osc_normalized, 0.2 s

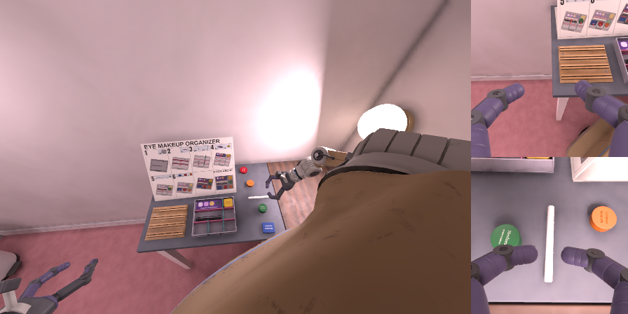R 262 -426 71, 40 53 -74, 79 -61 0, 21, tips 0 -19 130, 0 19 131. L 390 214 261, 62 -44 -64, -58 -81 0, 52, tips 0 34 146, 0 -34 146. Base. Head -41 48. Camera 72 -53 755, 50 -44 -74, -66 -75 0

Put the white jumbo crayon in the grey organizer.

[0.004, 0.000, -0.030, 0.000, 0.000, 0.000, 0.66, 0.000, 0.000, 0.000, 0.000, 0.000, 0.000, 0.000, 0.000, 0.000, 0.000, 0.000, 0.000, 0.17, 0.000, 0.000, 0.000, 0.000, 0.000, 0.000, 0.000, 0.000, 0.000, 0.000, 0.000]
